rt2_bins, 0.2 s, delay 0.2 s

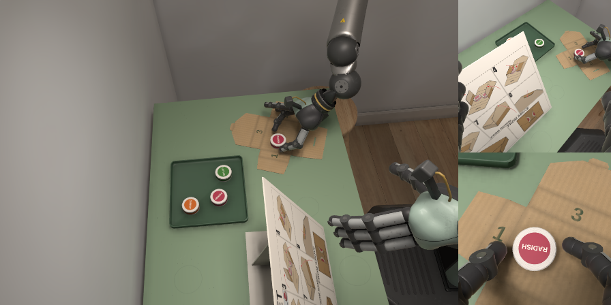R 555 -134 29, 66 12 -74, 22 -97 4, 53, tips 0 -36 145, 23 103 129, 0 34 147, -23 102 129. L 456 253 379, 58 -55 -61, -70 -72 -1, 126, tips 0 76 145, 23 -74 147, 0 -74 147, -23 -74 147. Camera 642 550 955, 5 -57 -82, -100 0 -6

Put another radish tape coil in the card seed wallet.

0 141 142 141 128 128 134 146 128 128 128 128 128 128 128 128 128 128 128 128 128 128 128 128 128 128 0 128 128 128 128 128 128 128 128 128 128 128 128
